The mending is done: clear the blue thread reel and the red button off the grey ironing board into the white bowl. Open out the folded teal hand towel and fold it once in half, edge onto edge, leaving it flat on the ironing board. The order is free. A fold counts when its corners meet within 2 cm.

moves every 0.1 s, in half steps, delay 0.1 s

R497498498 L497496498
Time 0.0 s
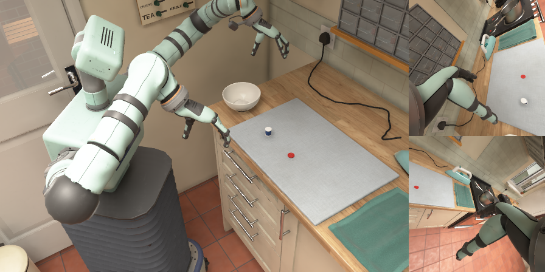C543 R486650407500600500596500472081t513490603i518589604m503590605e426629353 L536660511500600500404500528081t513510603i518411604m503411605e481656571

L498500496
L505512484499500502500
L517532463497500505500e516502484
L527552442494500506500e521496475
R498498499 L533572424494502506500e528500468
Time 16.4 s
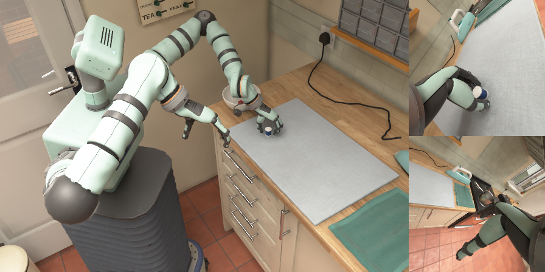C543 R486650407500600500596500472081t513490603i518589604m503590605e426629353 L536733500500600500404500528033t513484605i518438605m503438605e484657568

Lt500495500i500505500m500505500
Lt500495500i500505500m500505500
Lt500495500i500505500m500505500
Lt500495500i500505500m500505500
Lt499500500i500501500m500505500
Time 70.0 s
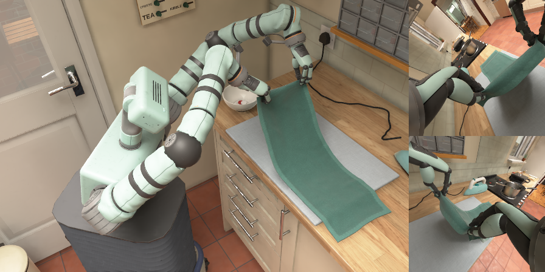C543 R528675482527586544578508437000t514532606i519544606m502543604e467660414 L560675499504600492452509588000t513470605i518457606m506458605e493669554

R486414515511500490500 L487412518484500491500e508498486
R486414515511500490500 L487414518484500491500e511498481
R486418515511500490500 L487416518484500491500e512494475
R490444508 L490444513490498494500e511498481
R495478501502500497500 L494478503e508498491
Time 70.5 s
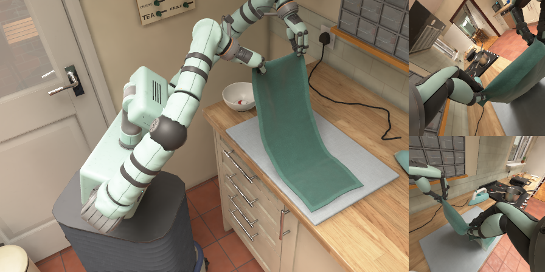C543 R525652487533579551578507438000t514532606i519544606m502543604e459654423 L557652505512597477454526585000t513469604i518457606m506458605e495668550

L497496498500500500500
hold
R497496498
hold
hold
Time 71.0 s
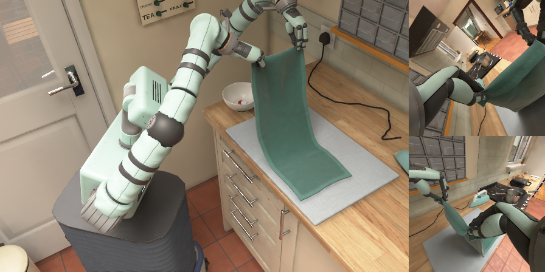C543 R525652487534579552578507438000t514532606i519544606m502543604e459654423 L557652505512597477454526585000t513469604i518457606m506458605e495668550

hold
hold
hold
hold
hold
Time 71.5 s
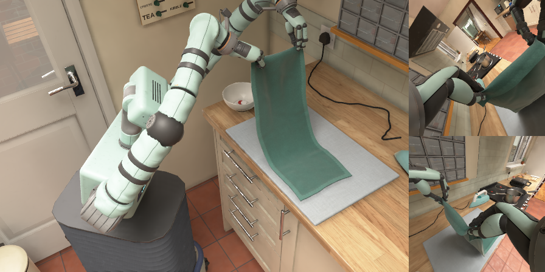C543 R525652487534579551578507438000t514532606i519544606m502543604e459654423 L557652505512597477454526585000t513469604i518457606m506458605e495668550

hold
hold
hold
hold
hold
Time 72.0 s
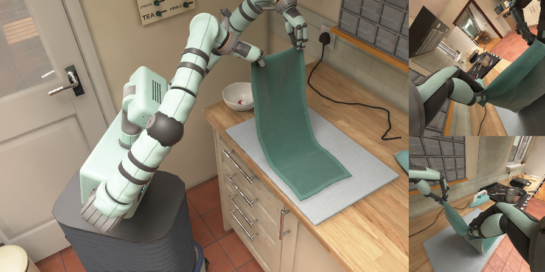C543 R525652487534579551578507438000t514532606i519544606m502543604e459654423 L557652505512597477454526585000t513469604i518457606m506458605e495668550

hold
hold
hold
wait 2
R496536491496504502500 L496536491505500503500
R495576485493508508500 L496574484510500506500
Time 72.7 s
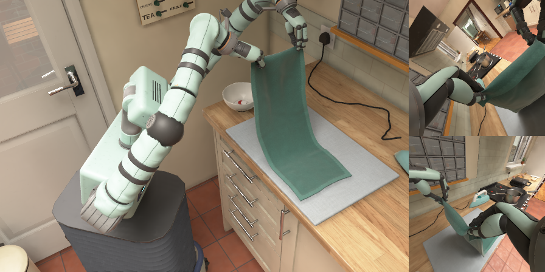C543 R525658486534580549577507436000t514532606i519544606m502543604e460654421 L557658504511597480453523585000t513470605i518457606m506458605e495669552

R497590482491510511500 L498590480512500507500
R500586477489510510500e532528477 L500588477513500505500
R507578465492512509500 L506576462514500504500
R518568450497514510500 L516566445517500503500
R527556435498516508500 L526556432520500502500e533498452
